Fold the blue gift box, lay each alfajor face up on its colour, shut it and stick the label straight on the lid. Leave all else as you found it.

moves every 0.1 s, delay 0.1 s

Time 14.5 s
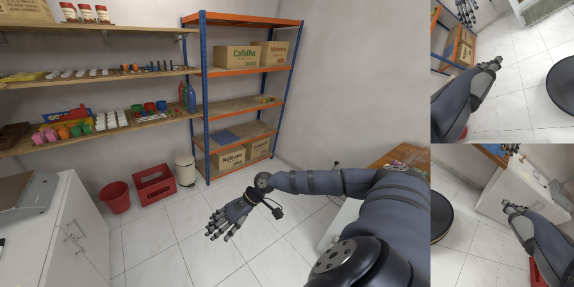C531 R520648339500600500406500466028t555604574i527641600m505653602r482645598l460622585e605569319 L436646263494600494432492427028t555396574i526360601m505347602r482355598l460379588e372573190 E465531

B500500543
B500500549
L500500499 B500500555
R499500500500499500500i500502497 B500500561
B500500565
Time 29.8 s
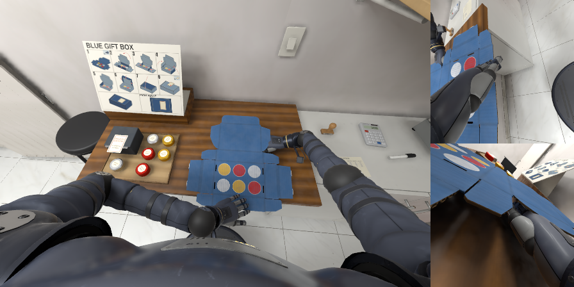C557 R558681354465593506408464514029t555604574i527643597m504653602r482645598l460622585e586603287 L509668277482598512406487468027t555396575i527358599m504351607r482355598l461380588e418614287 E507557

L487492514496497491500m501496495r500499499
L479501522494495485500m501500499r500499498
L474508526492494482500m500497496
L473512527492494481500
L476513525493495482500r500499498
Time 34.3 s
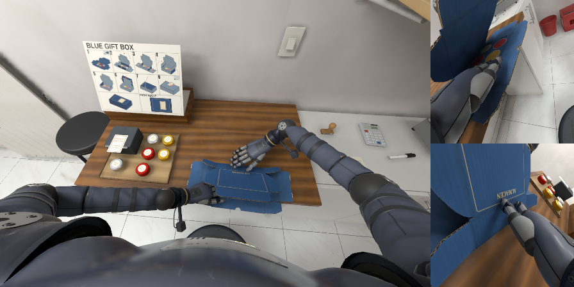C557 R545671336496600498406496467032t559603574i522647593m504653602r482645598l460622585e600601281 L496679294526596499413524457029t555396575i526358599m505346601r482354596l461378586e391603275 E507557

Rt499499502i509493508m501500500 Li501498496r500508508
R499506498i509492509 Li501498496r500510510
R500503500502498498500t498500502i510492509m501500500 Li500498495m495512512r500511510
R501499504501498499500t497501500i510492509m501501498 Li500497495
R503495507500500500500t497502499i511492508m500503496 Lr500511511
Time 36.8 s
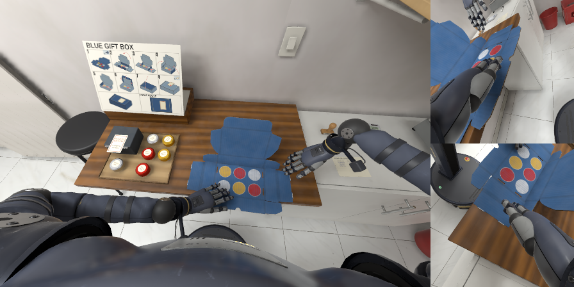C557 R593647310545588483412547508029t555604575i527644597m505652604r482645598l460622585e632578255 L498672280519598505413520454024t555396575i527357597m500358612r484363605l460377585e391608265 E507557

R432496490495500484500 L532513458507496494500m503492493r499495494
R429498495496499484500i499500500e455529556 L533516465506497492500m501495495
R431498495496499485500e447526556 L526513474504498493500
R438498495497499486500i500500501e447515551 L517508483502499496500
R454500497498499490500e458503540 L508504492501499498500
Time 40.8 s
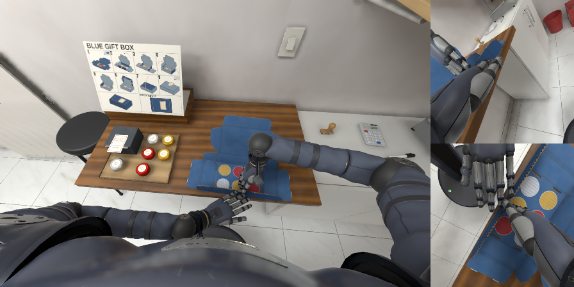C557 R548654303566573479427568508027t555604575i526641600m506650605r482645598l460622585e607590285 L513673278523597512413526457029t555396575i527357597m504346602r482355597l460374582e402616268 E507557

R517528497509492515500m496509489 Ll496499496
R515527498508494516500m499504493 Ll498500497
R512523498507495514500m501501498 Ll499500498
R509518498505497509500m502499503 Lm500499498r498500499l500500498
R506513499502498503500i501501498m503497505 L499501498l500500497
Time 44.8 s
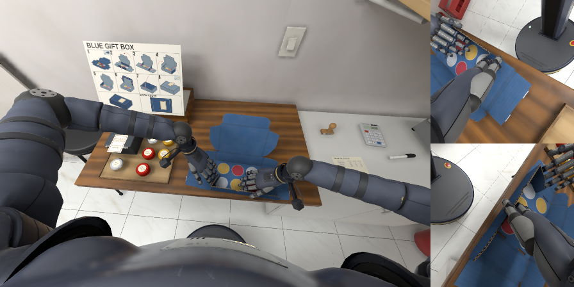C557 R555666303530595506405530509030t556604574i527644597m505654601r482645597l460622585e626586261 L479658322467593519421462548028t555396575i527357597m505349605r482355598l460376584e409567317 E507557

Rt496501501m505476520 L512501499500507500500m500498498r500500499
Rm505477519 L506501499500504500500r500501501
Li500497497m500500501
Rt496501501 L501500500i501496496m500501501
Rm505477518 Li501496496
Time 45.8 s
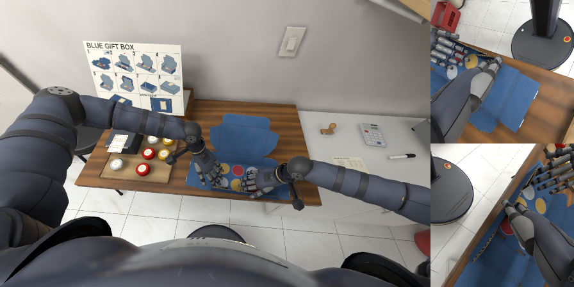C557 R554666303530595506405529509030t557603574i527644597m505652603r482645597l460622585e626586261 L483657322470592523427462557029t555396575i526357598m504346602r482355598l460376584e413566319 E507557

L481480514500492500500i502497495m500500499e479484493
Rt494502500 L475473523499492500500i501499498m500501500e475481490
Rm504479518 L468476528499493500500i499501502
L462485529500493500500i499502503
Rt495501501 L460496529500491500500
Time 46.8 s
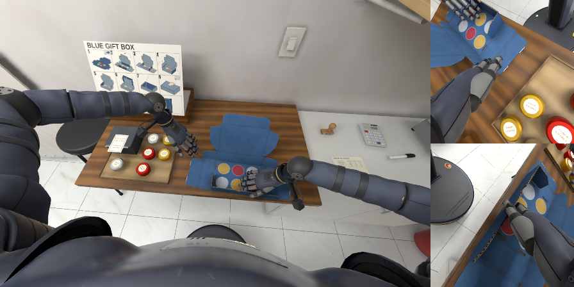C557 R555666303530595506405530509029t554604575i527644597m504653603r482645597l460622585e627586262 L455651348465593513413463533029t555396575i527357597m504347602r482355598l460376584e398561311 E507557

Rt496501500 L519517523500498500500
L517511511
Rt497501500m505480517 L512505499501499500500
Rt498501500 L508501490501498500500
L507500480501497500500
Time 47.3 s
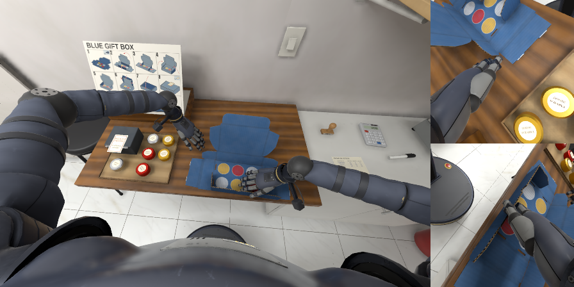C557 R554666303530595506405529509029t553604574i527644597m504653602r482645597l460622585e626586261 L462658358464593511412462529029t555396575i527357597m504347602r482355598l460376584e409567317 E507557

L508500473500496500500e490492496
Rt496501500 L509500468500492500500
L508500464500487500500i500498498
L508500460500482500500
Rt495501501 L509500459499478500500
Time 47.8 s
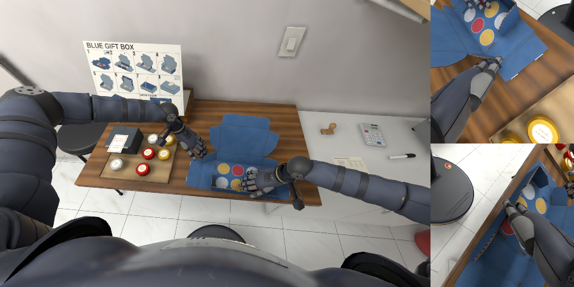C557 R554666303530595506405529509029t554604574i527644597m504653602r482645597l460622585e626586261 L466658343463593507409462517029t555396575i526357597m504347602r482355598l460376584e403564314 E507557

Rm505481516 L515500460499475500500
L522501462500474500500
L529501468500474500500
L534500474499474500500
L535500482499475500500
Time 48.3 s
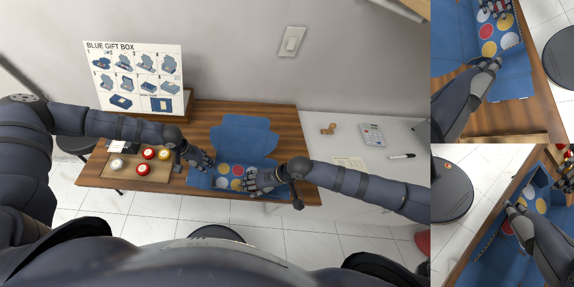C557 R555666303530595506405530509029t553604574i527644597m504653602r482645597l460622585e626586261 L477658320464593489412462471029t555396575i526356597m504347602r482355598l460376584e403569313 E507557

L532501488500478500500m500501501
L524501494500484500500m501501501e518512506
L516500498500490500500m501500501e512505505
L508500501500495500500
L502499501i500501500m501498499
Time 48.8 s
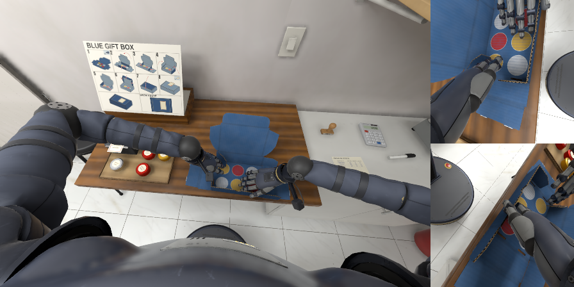C557 R555666303530595506405530509029t553604574i527644597m504653602r482645597l460622585e626586261 L490658314469593478425462446028t555396575i527356596m504349605r482355598l460376584e411575315 E507557

Rm505482516 L493494501500505500500m500496496
L484488500500511500500m500498497
L473480499500518500500m500497497
L464474499499524502500
L458476508499530504500m500500499
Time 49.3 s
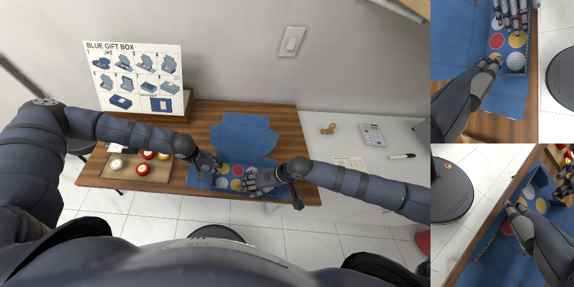C557 R555666303530595506405529509029t553604574i527644597m504653602r482645597l460622585e626586261 L480651314465593485416462461030t555396575i527357596m505346601r482355598l460376584e400566312 E507557

Rt496502500 L455483518498534506500i500500501m500501501
L454494525498532509500e486474493
Rt498500500 L456503526498527511500
L459512521499517512500m500501501
L463517513501507512500
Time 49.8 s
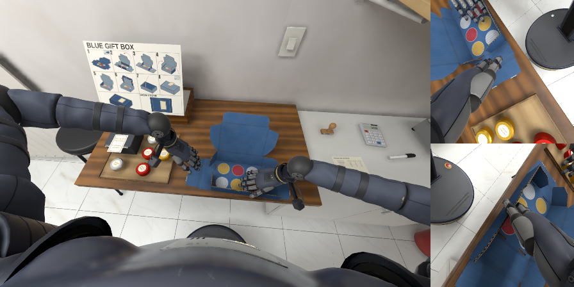C557 R555666303530595506405530509029t554605574i527644597m504653602r482645597l460622585e626586261 L458646323451587505413451507029t555396575i527357597m505346601r482355598l460376584e393555308 E507557

L472515506501502510500i500500499
Rt499500501 L483510504501501507500
L493506502
Rt499500501 L499502501500500502500i500499500
hold
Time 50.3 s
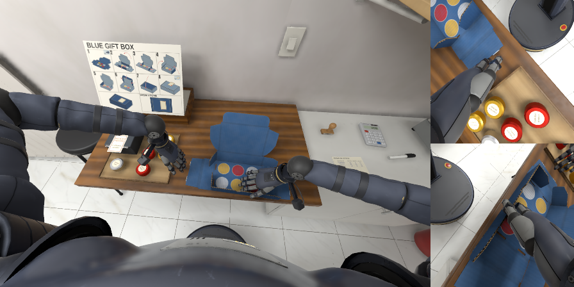C557 R555666303530595506405530509030t556604574i527644597m505653602r482645597l460622585e626586261 L444652327440579510422439512029t555396575i527357597m505347602r482355598l460376584e392556307 E507557

hold
hold
hold
L502500502
hold
Rt497500501
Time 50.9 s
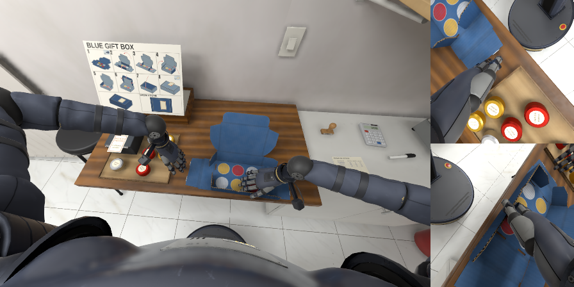C557 R555666303530595506405530509030t556604574i527644597m505653602r482645597l460622585e626586261 L445652327439578510422438512029t555396575i527356597m505347602r482355598l460376584e393556308 E507557

hold
Rt498500501m504481516
Rt499500501
L502505499
Rt499500501m504482516 L504513497500499499500
Rt498500501 L505515496
L505510498
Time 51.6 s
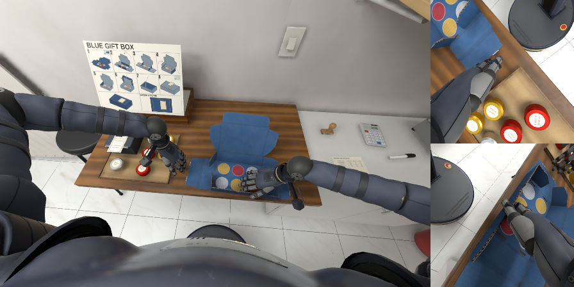C557 R555666303530595506405530509030t557603574i527644597m505653602r482645597l460622585e626586261 L445654326439579509422438512029t555396575i527356597m505347602r482355598l460376584e393558308 E507557

L504505500
Rt497501500 L505502501
L505502500m499499499
L506502500m499498498
L503504501499500498500e500500500
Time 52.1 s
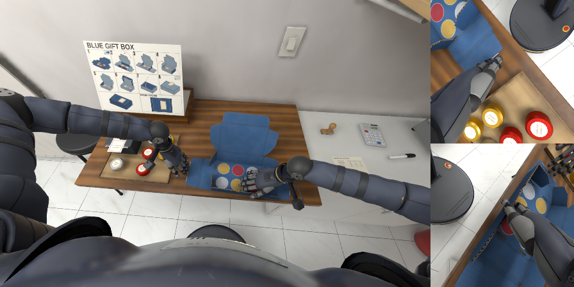C557 R555666303530595506405530509030t557603574i527644597m504653602r482645597l460622585e626586262 L448657326440580509421440511029t555396575i527356597m505349604r482355598l460376584e395560309 E507557

L498510501498500492500m499496496e491502492
L494514502498500487500e484504485
Rm504482517 L494516501497500485500m498496495
L495516501497500485500m499493492
L496516502497500485500
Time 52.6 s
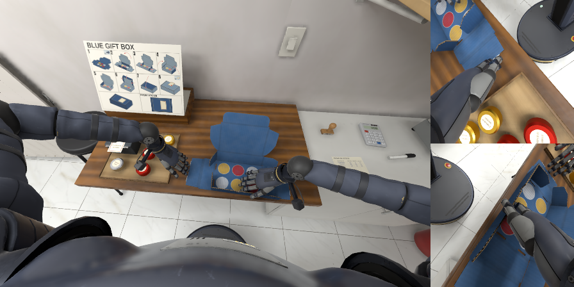C557 R555666303530595506405530509030t557603574i527644597m504653602r482645597l460622585e627586262 L446661326456590506411456513028t555396575i527356597m504350606r482355598l460376584e389561303 E507557

Rm504483515 L497517502498500485500m499494493
Rt497501501 L499517501498500486500m499496495
Rt498500501 L500517501498500486500m499496495
Rt497501501m504483515 L501517501497501485500m500494493
L502514501498501489500m499494492
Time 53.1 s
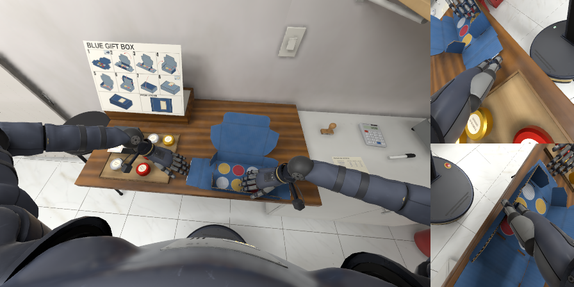C557 R555666303530595506405529509030t557603574i527644597m504653603r482645597l460622585e627586261 L445669326485599503402484514029t555396575i527356597m504349604r482355598l460376584e382567295 E507557

Rm504484514 L506507501499500495500m500494492
Rt495502500 L510501500m500495493
Rt494502500 L509499501m500497495
L506496500m501497495
Rm505484514 L504492500m501498496
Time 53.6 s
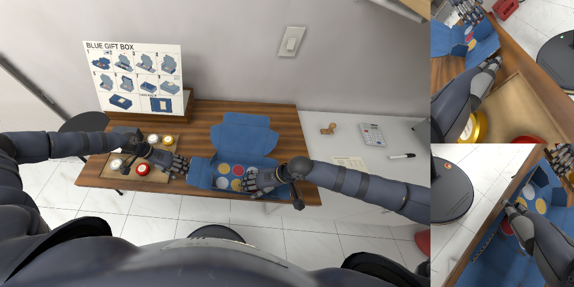C557 R555666303530595506405529509030t557603574i527644597m504653603r482645597l460622585e626586261 L447672326495600500401495514030t555396575i527356597m504345600r482355598l460376584e382571293 E507557

Rt495501500 L506485500m501497494e498489502
Rm505485514 L510478499m501498495
Rt498501500 L516475499m501497494
Rt500500501m505485514 L521477498m501498495
Rt499500501m505485514 L526481497m501496493
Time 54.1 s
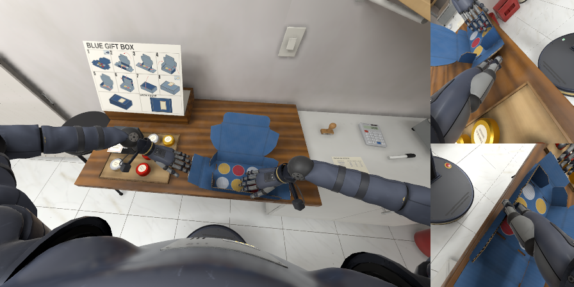C557 R555666303530595506405529509030t556604574i527644597m504653602r482645597l460622585e626586261 L452662325495600501401495514030t555396575i527356597m504346602r482355598l460376584e381565294 E507557

Rt495501501 L529486497500500500500m500496493
L530488497m500495490e512494516
L529487498
Rm505485513 L523488498m500494488
L515490499m500496492
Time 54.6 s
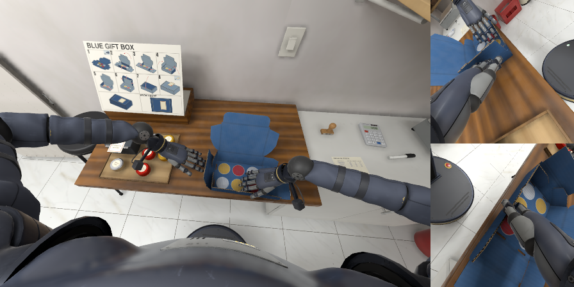C557 R555666303530595506405530509030t556603574i527644597m504653602r482645597l460622585e626586261 L466655323495600501401495514030t555396575i527356597m505345598r482355598l460376584e386563300 E507557

L508493500
Lm499499499
Lm499499500
Lm499500502
Rt496502500 Lm500501502
Lm500501503
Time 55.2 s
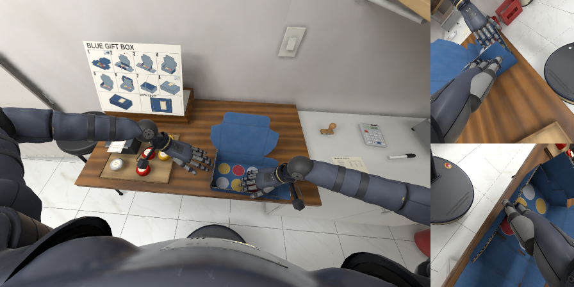C557 R555666303530595506405530509030t556603574i527644597m504653602r482645597l460622585e626586261 L470652322495600501401495514032t555396575i527356597m504341593r482355598l460376584e387562302 E507557

Rt495501500 Lm500501503
L500501502m500501503
Rt495501501m505485514
Rt498500501 Lm499501502
Rt499500501 Lm499501502
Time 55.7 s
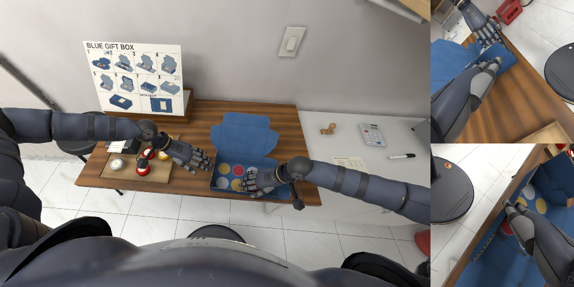C557 R555666303530595506405530509029t555604574i527644597m504653602r482645597l460622585e626586261 L470652323495600501401495514031t555396575i527356597m505343597r482355598l460376584e387562302 E507557

Rt498500501m505485514 Lm499502503
Rt498500501 Lm500503503l500500499
Lt506504502i500503503m500503503
Rt498500501 Lt521524515i498512513m500509509r501503503
Rm504486514 Lt519553533i496523520m500521515r502512511l502502503
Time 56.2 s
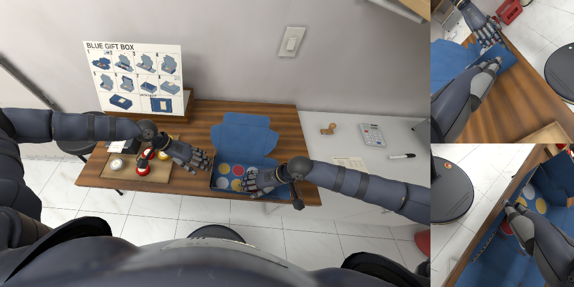C557 R555666303530595506405530509030t556603574i527644597m505653602r482645597l460622585e626586261 L470652322495600501401495514030t556397575i527357598m504347602r482355598l460377585e387562302 E507557

Rt499500501 Lt492579544i495531521m500531518r504524518l506509510
Lt447588534m500529513r504529518l509512512
Rm504487513 Lt448562516i498514507r503517509l509514511
Rm504485514 Lt463530502m500514504r501514505
Lt486513497m500513501l502505504
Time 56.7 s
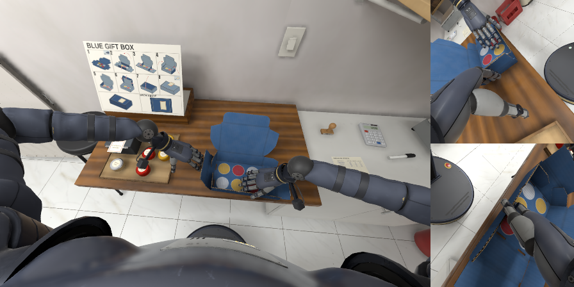C557 R555666303530595506405530509031t558603574i527644597m505654602r482645597l460622585e626586261 L470652322495600501401495514096t526504626i521393623m504386625r487387619l471392600e387562302 E507557

Rt497501501 L501500501t492504498i500503501m500513500r500508502
R506509502498496492500m504485513 L512492500t496501499m500509499l501502502
R507509505498492492500t495501500 L527481498t498497500i500504501m500506499
R507510508497490493500t493502500m504487512 L535479497m500501500r500503500l501504502
R508510509497489493500t495501501 L537486496t500496501i500504501m500500501r500502500l500502501e522493521
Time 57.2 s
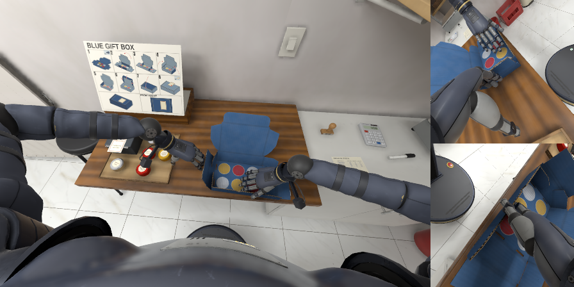C557 R555666304530595508405530504030t558603574i527644597m504652603r482645597l460622585e626586262 L475648322495600501401495514093t515509624i521397625m504404625r487396622l472397603e390561304 E507557

R507509507498492492500t494502501m505488511 L532494497i500504500m500499500r500505500l500502501
R507509503498496492500 L524500498t500497500i500502500m500501500r500502500l500502501
Rt495501502 L520504499t499496500i500504500r500505500
Rt494500503m506488511 L519507499t500494501i500502501m500501500r500507500l500503501
L519509499t500485501i500507501m500503500r500506500
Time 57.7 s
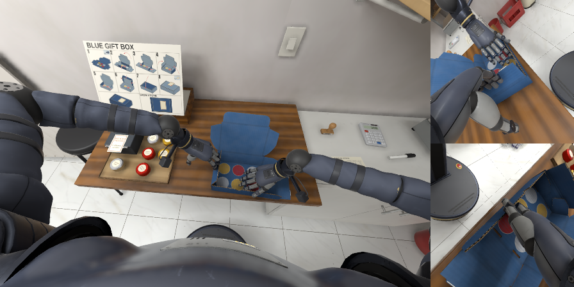C557 R555665307529595510405530494029t557604573i527644597m503652603r482645597l460622585e625585265 L490645320495600501401495514083t515503624i521403625m504407625r487401622l473404606e400560313 E507557

Rt494500503m507489510 L519511499t501478501i500509501m500506500r500506500l499503501
L518513499t501478499i500508500m500507499
Rt497499503 L515514499t501477496i500511499m500509499r500505500l499501500
Rm508489511 L512515500t499510499i500498498m500502500r500505500l500501500
L510516500t499518500i501492498m500498500r500502500l499497499
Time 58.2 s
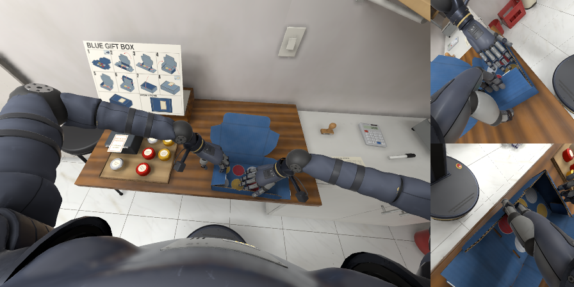C557 R555665307529595510405530494029t557604573i527644597m503652603r482645597l460622585e625585265 L499649318496600501401496514042t516475624i521420626m504415625r487411621l473412610e408564317 E507557

Rt498499503 L506513501i501488500m500496501l499496499
Rm508489510 L503509501i501485500m500494501
Li500487500m500495501
Rm507490510 Lt500501500m500495501
Rm507490510 Li500495500
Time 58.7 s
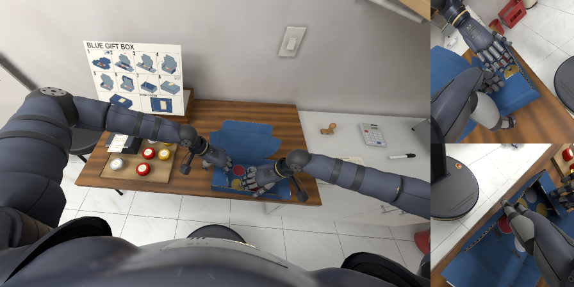C557 R555665307529595510405530495031t558602574i527644597m504653603r482645597l460622585e625585265 L502653318496600501401496514064t515492624i521411625m504416624r487413621l472410609e411567318 E507557

R506507499498501493500 Li500499500m499494501l500501500
R505504496497504494500 Li500505500m499493501
R504496493496509496500m507490509 Li500506501m499493502
R503487491495514498500 Lm499492502
R506476493496513500500t496502499m503493506 Li499505500m499491502
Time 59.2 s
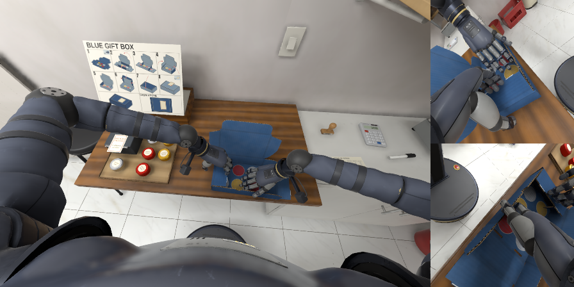C557 R556663304531595503405531504028t556602577i527644597m510647609r482645597l460622585e626584262 L502653318497600501401496514065t515493624i522409625m504416624r487413621l472411609e411567318 E507557

R513468496497509501500t499502498m497505496 Li499505500
R527469500498505500500m494509492 Li499505500m500491502
R541474502499500499500t501501499m494508492 Li500503500
R553483505499498498500
R559491508499498497500e512476479 Li500499500
